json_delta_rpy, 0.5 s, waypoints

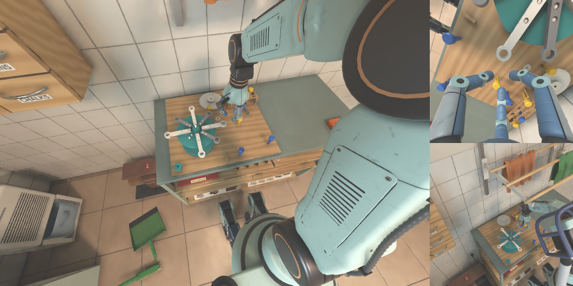R 424 27 140, 0 4 -100, 100 7 0, 32, tips 0 -24 146, 21 12 147, -20 12 147. Base. Camera 53 194 596, 48 -12 -87, -25 -97 0

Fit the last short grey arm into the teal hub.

{"arm": {"position": {"x": 46.8, "y": -92.6, "z": -34.8}, "rotation": {"roll": -4.4, "pitch": -9.1, "yaw": 49.5}, "thumb": {"thumb_x": 0.0, "thumb_y": 0.6, "thumb_z": -0.3}, "index": {"index_x": -0.3, "index_y": -0.1, "index_z": -0.1}, "middle": {"middle_x": 0.6, "middle_y": -0.4, "middle_z": -0.2}}, "base": {"forward": -0.1, "left": 0.0, "turn_left": 0.0}}
